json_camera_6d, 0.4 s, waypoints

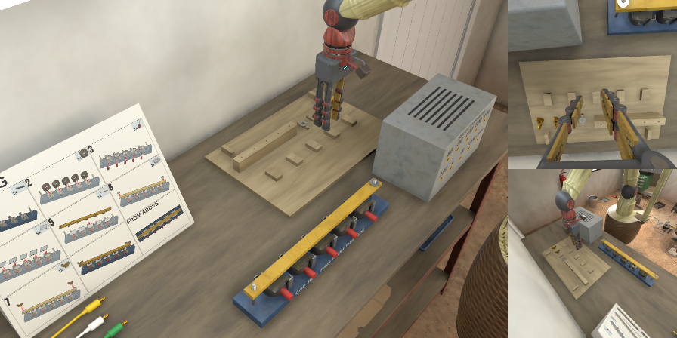R 189 -132 1283, 0 75 66, -70 47 -53, 40. Base. Camera 1740, 0 -74 -67
{"arm": {"position": [0.189, -0.132, 1.283], "rotation": [0.711, 0.467, -0.525, -0.703, 0.472, -0.532], "gripper": 0.040}, "base": [0.000, 0.000, 0.000]}

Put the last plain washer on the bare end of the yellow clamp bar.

{"arm": {"position": [0.150, -0.181, 1.352], "rotation": [0.712, 0.472, -0.520, -0.702, 0.483, -0.524], "gripper": 0.040}, "base": [0.000, 0.000, 0.000]}
